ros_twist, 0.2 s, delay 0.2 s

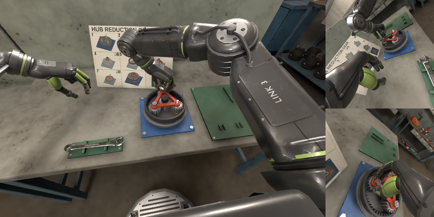R 530 -80 104, 0 0 -100, -20 -98 0, 25, tips 15 25 125, 24 65 125, 6 66 125, -10 42 58, -22 41 52. L 479 224 170, 6 -17 -98, -34 92 -18, 26, tips 15 -27 124, 23 -67 126, 6 -67 125, -10 -40 66, -21 -39 59. Base. Head -9 50. Camera 99 -9 489, 63 -10 -77, -16 -99 0

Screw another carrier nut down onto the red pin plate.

right_twist: {linear: {x: 0.002, y: -0.003, z: -0.001}, angular: {x: -0.02, y: 0.01, z: 2.01}}
right_gripper: {position: 0.027}
right_thumb: {thumb_x: 0.000, thumb_y: 0.000, thumb_z: 0.000}
right_index: {index_x: 0.000, index_y: 0.000, index_z: 0.000}
right_middle: {middle_x: 0.000, middle_y: -0.014, middle_z: 0.006}
right_ring: {ring_x: 0.000, ring_y: 0.001, ring_z: 0.005}
right_little: {little_x: 0.007, little_y: -0.006, little_z: 0.017}
left_twist: {linear: {x: 0.000, y: -0.002, z: 0.000}, angular: {x: 0.00, y: 0.00, z: 0.00}}
left_gripper: {position: 0.026}
left_thumb: {thumb_x: 0.000, thumb_y: 0.000, thumb_z: 0.000}
left_index: {index_x: 0.000, index_y: 0.000, index_z: 0.000}
left_middle: {middle_x: 0.000, middle_y: 0.000, middle_z: 0.000}
left_ring: {ring_x: 0.000, ring_y: 0.000, ring_z: 0.000}
left_little: {little_x: 0.000, little_y: 0.000, little_z: 0.000}
cmd_vel: {linear: {x: 0.000, y: 0.000}, angular: {z: 0.00}}
head: {pan: 0.00, tilt: 0.00}
